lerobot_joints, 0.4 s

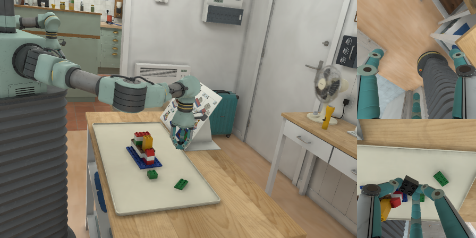R joints 74 80 -76 87 -127 106 -61, 415 -568 121, 0 0 -100, -83 -56 0, 18, tips 0 -40 146, 5 2 146, -5 1 147. L joints 105 72 -93 109 -124 122 -49, 416 407 230, 0 0 -100, 71 -71 0, 142, tips 0 82 147, 71 -41 147, -71 -41 147. Torso joints 364. Base. Camera -472 -1247 648, 73 58 -35, 65 -75 12
{"right_j1.pos": 73.8, "right_j2.pos": 79.9, "right_j3.pos": -75.7, "right_j4.pos": 87.0, "right_j5.pos": -126.6, "right_j6.pos": 106.5, "right_j7.pos": -61.2, "right_grip.pos": 12, "right_thumb_x.pos": 0.0, "right_thumb_y.pos": -40.1, "right_thumb_z.pos": 146.2, "right_index_x.pos": 5.0, "right_index_y.pos": 1.6, "right_index_z.pos": 146.5, "right_middle_x.pos": -4.8, "right_middle_y.pos": 1.4, "right_middle_z.pos": 146.9, "left_j1.pos": 104.9, "left_j2.pos": 71.8, "left_j3.pos": -93.5, "left_j4.pos": 109.4, "left_j5.pos": -123.8, "left_j6.pos": 121.7, "left_j7.pos": -49.0, "left_grip.pos": 100, "left_thumb_x.pos": 0.0, "left_thumb_y.pos": 82.0, "left_thumb_z.pos": 146.6, "left_index_x.pos": 71.1, "left_index_y.pos": -41.0, "left_index_z.pos": 146.5, "left_middle_x.pos": -71.1, "left_middle_y.pos": -41.0, "left_middle_z.pos": 146.5, "t1.pos": 363.8, "forward.pos": 0.0, "left.pos": 0.0, "turn_left.pos": 0.0}

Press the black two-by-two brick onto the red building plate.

{"right_j1.pos": 78.2, "right_j2.pos": 78.2, "right_j3.pos": -74.9, "right_j4.pos": 106.6, "right_j5.pos": -129.4, "right_j6.pos": 115.9, "right_j7.pos": -64.2, "right_grip.pos": 23, "right_thumb_x.pos": 0.0, "right_thumb_y.pos": -15.5, "right_thumb_z.pos": 138.4, "right_index_x.pos": -25.4, "right_index_y.pos": -14.2, "right_index_z.pos": 120.6, "right_middle_x.pos": 25.5, "right_middle_y.pos": -15.0, "right_middle_z.pos": 119.5, "left_j1.pos": 104.8, "left_j2.pos": 71.7, "left_j3.pos": -93.5, "left_j4.pos": 109.3, "left_j5.pos": -123.8, "left_j6.pos": 121.7, "left_j7.pos": -49.0, "left_grip.pos": 100, "left_thumb_x.pos": 0.0, "left_thumb_y.pos": 82.0, "left_thumb_z.pos": 146.6, "left_index_x.pos": 71.1, "left_index_y.pos": -41.0, "left_index_z.pos": 146.5, "left_middle_x.pos": -71.1, "left_middle_y.pos": -41.0, "left_middle_z.pos": 146.5, "t1.pos": 363.8, "forward.pos": 0.0, "left.pos": 0.0, "turn_left.pos": 0.0}
